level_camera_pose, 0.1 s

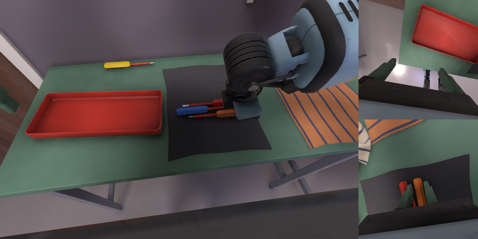R 171 359 271, 29 93 24, 12 22 -97, 28. L -342 206 161, 0 100 0, 99 0 12, 110. Base. Head -7 56. Camera 379, 0 83 56, 100 0 0
R543590318529593524512522403028 L415551290500600500599500512110 B500500500 E500500

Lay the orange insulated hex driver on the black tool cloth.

R542588317529593524512522403036
